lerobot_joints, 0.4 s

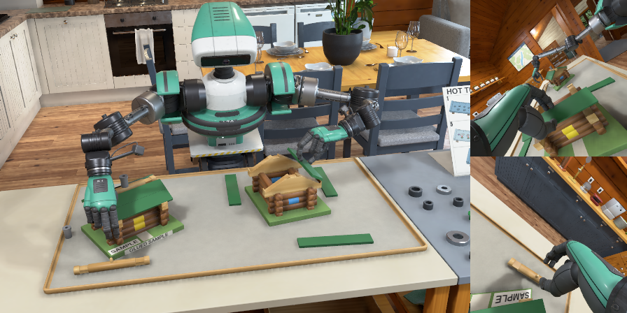R joints 98 39 -55 48 65 -72 1, 743 -371 938, -1 0 -100, 100 6 -1, 28, tips 15 25 124, 23 68 125, 6 68 125, -10 40 66, -21 39 59. L joints 77 72 -53 100 142 -65 -63, 507 192 964, 5 -51 -86, -15 85 -51, 23, tips 15 -29 123, 24 -65 125, 7 -68 125, -10 -43 56, -22 -42 51. Torso joints 148. Base. Camera 1853 -193 1627, -90 11 -42, 14 99 -4
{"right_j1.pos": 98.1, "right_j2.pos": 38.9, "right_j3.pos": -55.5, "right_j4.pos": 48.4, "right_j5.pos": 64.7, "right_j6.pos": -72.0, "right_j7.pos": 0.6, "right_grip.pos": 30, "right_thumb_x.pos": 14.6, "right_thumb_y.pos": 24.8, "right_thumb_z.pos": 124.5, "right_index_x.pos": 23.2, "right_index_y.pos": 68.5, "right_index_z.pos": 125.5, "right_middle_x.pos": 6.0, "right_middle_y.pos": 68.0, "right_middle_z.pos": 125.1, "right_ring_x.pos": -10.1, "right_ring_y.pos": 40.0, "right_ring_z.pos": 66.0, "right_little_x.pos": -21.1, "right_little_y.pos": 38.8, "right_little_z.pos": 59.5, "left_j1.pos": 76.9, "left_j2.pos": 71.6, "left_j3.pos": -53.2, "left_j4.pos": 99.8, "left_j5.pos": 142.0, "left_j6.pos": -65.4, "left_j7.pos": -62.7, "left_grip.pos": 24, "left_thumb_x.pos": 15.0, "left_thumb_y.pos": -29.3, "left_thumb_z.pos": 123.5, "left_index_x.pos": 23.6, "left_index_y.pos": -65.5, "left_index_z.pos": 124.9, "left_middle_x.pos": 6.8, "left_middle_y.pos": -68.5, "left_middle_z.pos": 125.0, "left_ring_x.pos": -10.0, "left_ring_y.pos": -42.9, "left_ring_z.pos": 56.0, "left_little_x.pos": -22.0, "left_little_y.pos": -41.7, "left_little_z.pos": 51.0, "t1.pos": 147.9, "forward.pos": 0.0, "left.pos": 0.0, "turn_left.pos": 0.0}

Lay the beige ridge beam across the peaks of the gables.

{"right_j1.pos": 94.2, "right_j2.pos": 38.4, "right_j3.pos": -58.6, "right_j4.pos": 43.7, "right_j5.pos": 66.8, "right_j6.pos": -63.4, "right_j7.pos": -2.0, "right_grip.pos": 30, "right_thumb_x.pos": 14.7, "right_thumb_y.pos": 24.7, "right_thumb_z.pos": 124.5, "right_index_x.pos": 23.3, "right_index_y.pos": 67.7, "right_index_z.pos": 125.4, "right_middle_x.pos": 6.1, "right_middle_y.pos": 68.1, "right_middle_z.pos": 125.9, "right_ring_x.pos": -10.1, "right_ring_y.pos": 40.0, "right_ring_z.pos": 65.3, "right_little_x.pos": -20.7, "right_little_y.pos": 38.8, "right_little_z.pos": 59.4, "left_j1.pos": 78.8, "left_j2.pos": 72.0, "left_j3.pos": -55.2, "left_j4.pos": 99.9, "left_j5.pos": 142.8, "left_j6.pos": -65.2, "left_j7.pos": -63.1, "left_grip.pos": 8, "left_thumb_x.pos": 15.7, "left_thumb_y.pos": -35.7, "left_thumb_z.pos": 122.4, "left_index_x.pos": 23.2, "left_index_y.pos": -63.3, "left_index_z.pos": 124.8, "left_middle_x.pos": 6.6, "left_middle_y.pos": -64.3, "left_middle_z.pos": 123.6, "left_ring_x.pos": -10.7, "left_ring_y.pos": -43.4, "left_ring_z.pos": 56.3, "left_little_x.pos": -21.5, "left_little_y.pos": -41.9, "left_little_z.pos": 51.8, "t1.pos": 147.0, "forward.pos": 0.0, "left.pos": 0.0, "turn_left.pos": 0.0}
